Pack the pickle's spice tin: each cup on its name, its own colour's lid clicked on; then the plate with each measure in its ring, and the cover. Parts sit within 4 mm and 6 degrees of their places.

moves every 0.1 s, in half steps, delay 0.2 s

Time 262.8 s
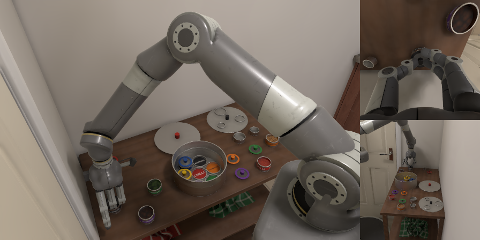C541 R433700390494600495539498408011t500484675i530510676m500518678r470594676e507561394

R501502498
R500512500
R500522500
R501522498t500504499i500499500m500490497
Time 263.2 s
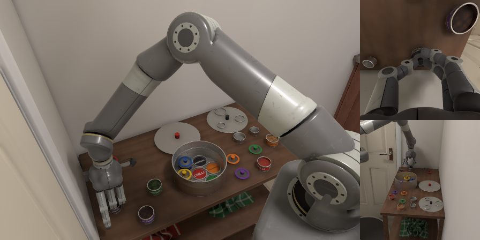C541 R433701390494600496539498408011t500484675i530510676m500518678r470594676e507562394

Rt500507498i500498500m500491498
Rt500508497i500497499m500489497
Rt500510497i500496499m500488497
R503516499t500512495i500496498m500487496
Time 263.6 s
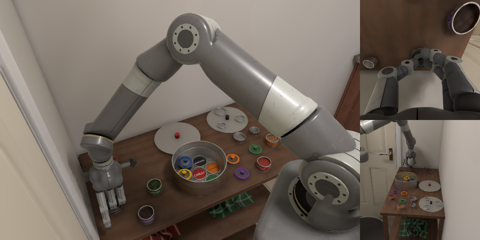C541 R433701390494600496539499408010t500484674i530509676m500518678r470594676e507562394

R504494499
R509468503498506499500
R531446520497524501500t500509497i500501501m500488497
R561440537497544501500t500504498i500504502m500490497r500499500
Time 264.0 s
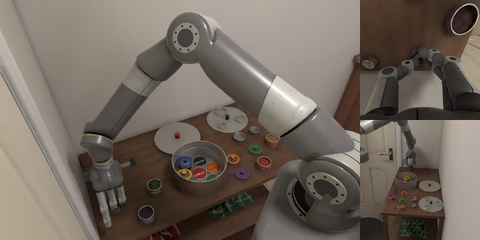C541 R434698390494600496537498407010t500485674i530505674m500519678r470594676e508559394

R582446549499558502500t500503499i500505502m500491497
R589452553499566502500t500505498i500502501m500490497
R593456555497570501500t500507497i500499500m500489496r500501500
R593460555497570501500t500509496i500498499m500488496
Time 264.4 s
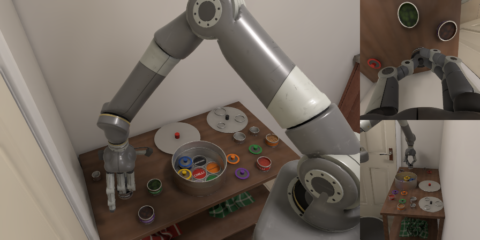C541 R450686400491600498496498400011t500484675i530509676m500519678r470593677e522543393

R592464556499568502500t500510496i500497499m500487496
R591468554499568502500t500511495i500497498m500486495
R593470555501568503500i500497499
R594474557502568501500t500512495m500485495
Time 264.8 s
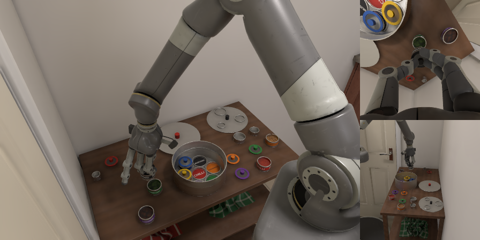C541 R470678413488599503446496416010t500485675i530506675m500519679r470595676e535531389

R593478555500568500500
R591482554502568501500
R590488556502568501500
R587494553502568501500
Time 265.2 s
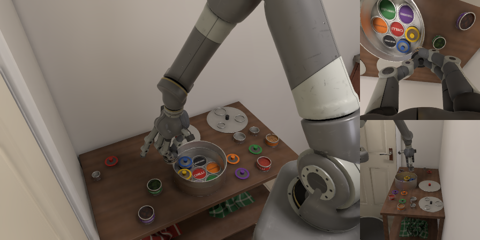C541 R491673425490599510411495455010t500486674i530504674m500519679r470594676e544524383

R579504547502560501500
R566510541503550499500
R549514530503536499500
R531514520503524499500
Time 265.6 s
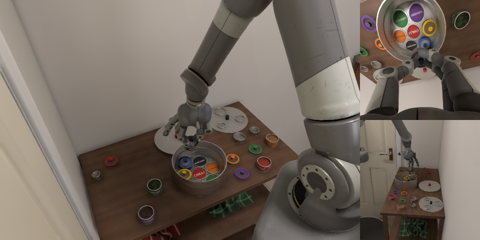C541 R509674436495599514400495500010t500486674i530504674m500519679r470594677e546523383

R516508510501512498500
R504502501
hold
Rt500510496i500499500m500483494
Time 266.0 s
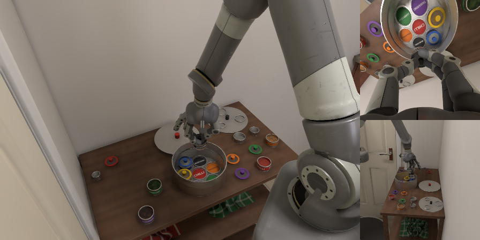C541 R513675439497599515401495512010t500486674i530504674m500519679r470594677e545524384

hold
R500504500
R501528503501500498500
R501554503501500496500
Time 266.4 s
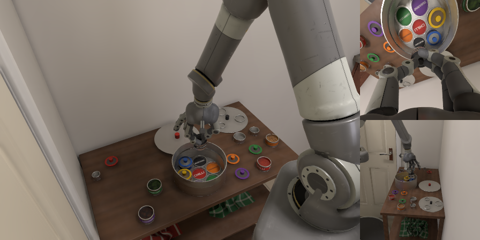C541 R513676439497599516401495511010t500485675i530504674m500519679r470594677e545524384

R499572502
R500576500
R500566500
R500548500
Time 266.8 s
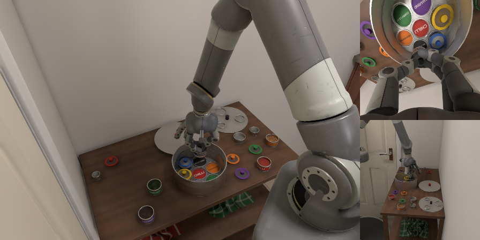C541 R513690439499599516401497511010t500485675i530504674m500519679r470594677e536533391

R499528497
R499512496
R501504496498500499500t500509497i500501501m500485495
Rt500505499i500505502m500489496r500499500
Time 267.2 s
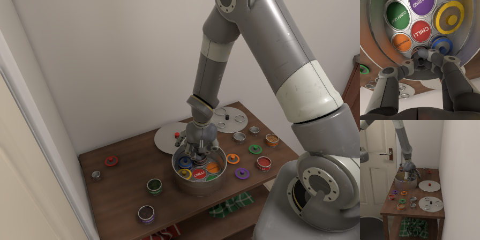C541 R513698439499599516401497511010t500485675i530504674m500519679r470594677e532538395

R501502503493500502500t500503499i500505502
R501504504489500502500
R503506510487500502500t500506498i500501500r500501500
R501508509489500502500t500506498i500501500m500491497
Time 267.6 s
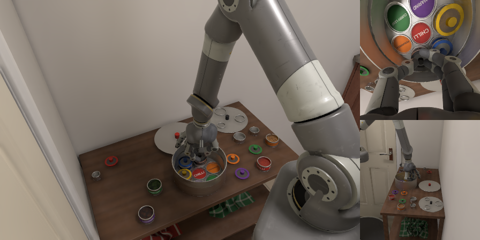C541 R513698439498599511401497511011t500484676i530508676m500518679r470593677e536539399

hold
Rm500490497
R500502500t500507497i500499500m500489496
Rt500509496i500498499m500488495
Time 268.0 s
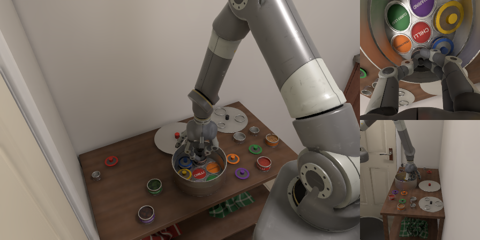C541 R513699440497600506401497512011t500484676i530509676m500518679r470595677e540541403

Rt500510496i500497499m500486495
Rt500508497m500489496
R500500500498502499500t500502499i500500501m500496499
Rt500499500i500503501m500501500
R498500499501500498500t500497500i500504501m500502500
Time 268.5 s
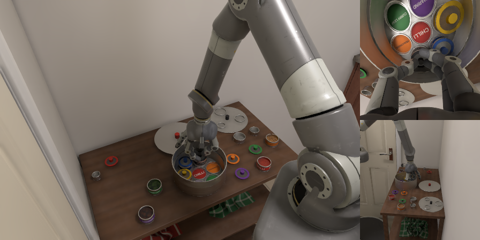C541 R513700440498600506401497512010t500485675i530506675m500518679r470595677e540541403

R494494500503500497500t500496500i500505500m500503500
R494472500t500495500i500505500m500504500
R502448501501502498500t500495500i500508501m500502500r500515492
R523424500498512499500i500508501m500499499r500522487
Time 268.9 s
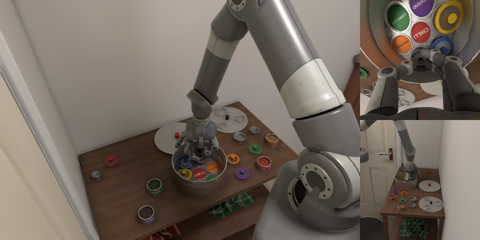C541 R513698440499600506401498512017t500481675i530511676m500521679r470594677e539539400

R542414502497524501500i500507501m500499499r500522486
R569420503496540501500i500505501r500515489
R592436505494554500500r500510492
R604466507493562502500
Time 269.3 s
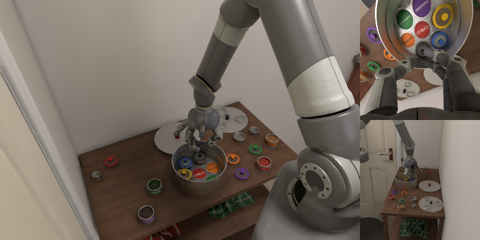C541 R522680440500600505405498530021t500477675i530520677m500522678r470618662e549527391

R605498508493564502500
R585546505494550500500
R554584504496532501500r500501499
R525592502498516499500
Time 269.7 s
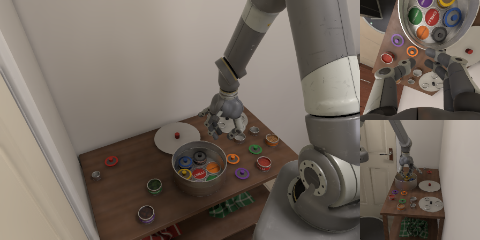C541 R541677442500600501424499566021t500477675i530521678m500522678r470623658e557526392

R508580501
R503560499
R501542498502500501500
R500520500
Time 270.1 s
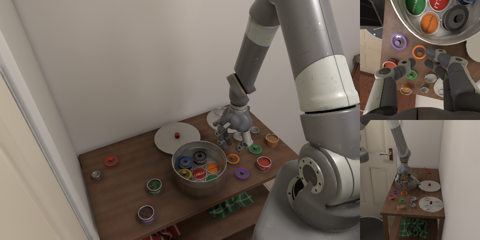C541 R547697442500600499432501573021t500477675i530521678m500522678r470624657e556537405

hold
hold
hold
R499520502
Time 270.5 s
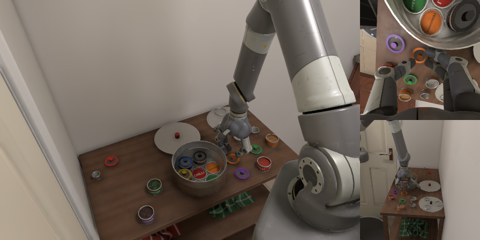C541 R547700442500600500432500573021t500477675i530521678m500522678r470624657e556539406

R499536502
R500536500
R500524500t500503500i500497500m500496500
R501512498t500504500i500496500m500495500
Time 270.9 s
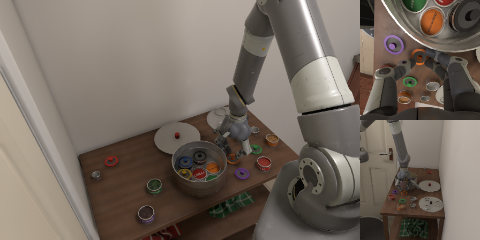C541 R546706442500600500432500573021t500477675i530521678m500522678r470624657e555543410

Ri500496500
R500502500t500504500i500496500m500495500
Rt500504500i500496500
Rt500502499i500499499m500498499
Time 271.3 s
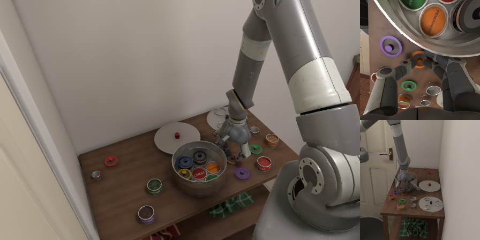C541 R546707442500600500432500573014t500480675i530517678m500518678r470624657e554544411

R500498500t500507497i500496498m500494497r500495505
R504484501t500511495i500493497m500490496r500493506
R511468506501502498500t500512495i500493497m500489496r500493506
R540456519503512497500i500494498m500488496r500492506
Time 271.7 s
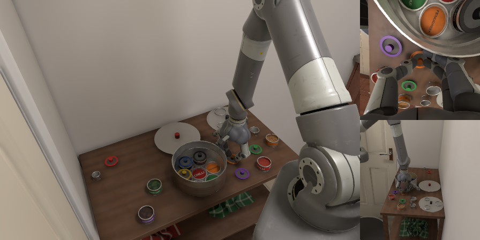C541 R547706442500600500432500573011t500483675i530512676m500517678r470621661e555543410

R570454531506520496500t500511496r500492506
R593460544506524496500m500487495r500492506
R601470549505528493500i500499500m500486495r500492505
R603478550505530493500i500499500r500492505
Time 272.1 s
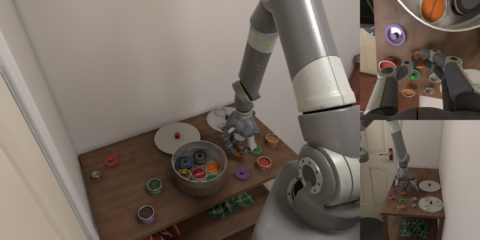C541 R561696449503600503442499582010t500484674i530507674m500517678r470612668e561537406

R601484549505528491500
R593490542505526491500r500494503
R576496536505522493500
R554500526504516495500t500511496m500485495r500496502
